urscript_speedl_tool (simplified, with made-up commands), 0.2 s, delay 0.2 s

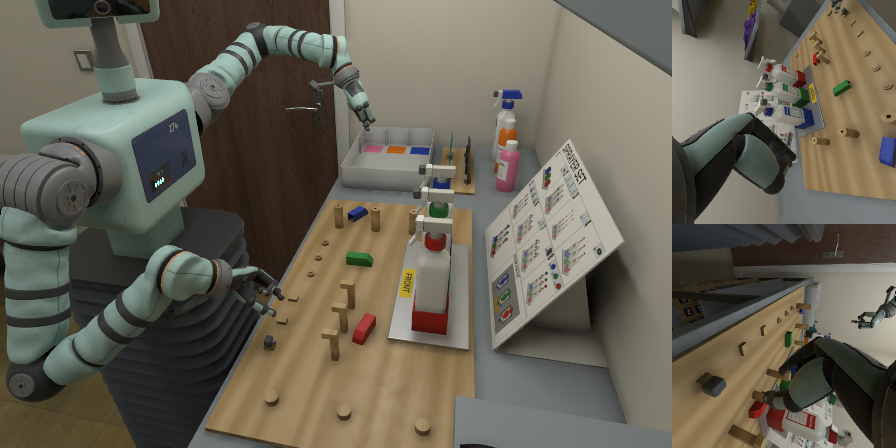R -145 555 632, 69 71 -16, 24 -1 97, 18, tips 13 18 105, 13 61 106, 5 36 62. L 59 376 1078, 32 94 12, -36 0 93, 0, tips 18 -37 67, 14 -40 105, 5 -37 62. Base. Camera 647, -3 52 85, 100 5 0

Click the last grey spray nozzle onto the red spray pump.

right: speedl(in_tool([0.060, -0.039, -0.004, 0.00, 0.00, 0.00]), a=5)
right: rq_move(197)
right: set_thumb([0.000, 0.000, 0.000])
right: set_index([0.000, 0.000, 0.000])
right: set_middle([0.000, 0.000, 0.000])
left: speedl(in_tool([-0.005, 0.007, 0.004, 0.00, 0.00, 0.00]), a=5)
left: rq_move(255)
left: set_thumb([0.000, 0.000, 0.000])
left: set_index([0.000, 0.000, 0.000])
left: set_middle([0.000, 0.000, 0.000])
set_base([0.000, 0.000, 0.00])
